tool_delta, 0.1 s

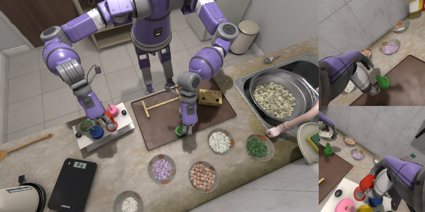R -238 636 263, 7 100 2, 42 -1 -91, 42, tips 14 16 124, 24 73 125, 5 74 125, -10 43 56. L 97 720 259, -6 100 1, -19 -2 98, 61, tips 15 -9 124, 24 -84 125, 6 -85 125, -10 -40 66. Base. Camera 855, -2 90 44, 100 2 0

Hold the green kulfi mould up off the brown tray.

R491499504500493496485t503531492i498483496m500486496r500500500 L503496507503494504501t500500500i500500500m500501500r500500500 B500500500
